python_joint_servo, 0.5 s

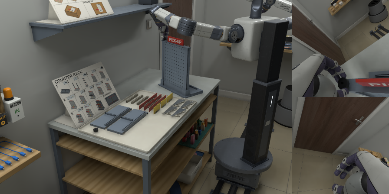R joints 68 112 -39 128 101 -73 27, 361 -421 395, 2 4 -100, 100 -4 2, 17, tips 15 31 125, 24 63 125, 6 63 126, -10 40 66, -22 38 59. L joints -6 104 16 88 135 -80 -59, 451 462 369, 0 -1 -100, -49 87 -1, 18, tips 14 -29 124, 24 -63 126, 6 -61 125, -10 -43 56, -22 -42 51. Torso joints 721. Base. Camera -1198 1650 791, 78 -48 -40, -53 -85 -2
right.servo_j([1.191, 1.947, -0.678, 2.230, 1.768, -1.280, 0.464])
right.gripper.move(0.017)
right.move_thumb(0.015, 0.031, 0.125)
right.move_index(0.024, 0.063, 0.125)
right.move_middle(0.006, 0.063, 0.126)
right.move_ring(-0.010, 0.040, 0.066)
right.move_little(-0.022, 0.038, 0.059)
left.servo_j([-0.104, 1.808, 0.276, 1.542, 2.360, -1.396, -1.026])
left.gripper.move(0.018)
left.move_thumb(0.014, -0.029, 0.124)
left.move_index(0.024, -0.063, 0.126)
left.move_middle(0.006, -0.061, 0.125)
left.move_ring(-0.010, -0.043, 0.056)
left.move_little(-0.022, -0.042, 0.051)
torso.move(0.721)
base.move(0.000, 0.000, 0.000)

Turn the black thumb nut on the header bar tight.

right.servo_j([1.189, 1.940, -0.669, 2.226, 1.768, -1.290, 0.466])
right.move_thumb(0.015, 0.030, 0.124)
right.move_index(0.024, 0.062, 0.125)
right.move_ring(-0.010, 0.040, 0.065)
right.move_little(-0.021, 0.039, 0.059)
left.servo_j([0.255, 1.529, 0.222, 1.734, 1.874, -1.457, -0.389])
left.gripper.move(0.031)
left.move_thumb(0.014, -0.022, 0.124)
left.move_index(0.024, -0.069, 0.125)
left.move_middle(0.006, -0.069, 0.125)
left.move_ring(-0.010, -0.042, 0.058)
left.move_little(-0.021, -0.041, 0.052)
torso.move(0.719)
